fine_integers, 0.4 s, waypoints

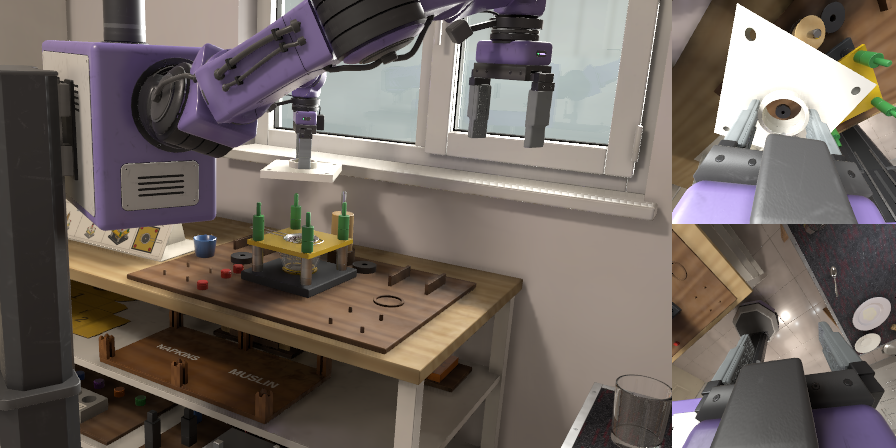R 451 -400 419, 0 0 -100, 0 -100 0, 94. L 574 351 258, 0 0 -100, -43 -90 0, 67. Base. Camera -255 -1058 515, 54 81 -24, 84 -54 4
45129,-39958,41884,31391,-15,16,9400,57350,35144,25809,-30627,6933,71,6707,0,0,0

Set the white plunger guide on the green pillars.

45042,-39995,41910,31395,-15,30,9400,50468,23183,24316,-28576,13028,18,5701,-3,0,6
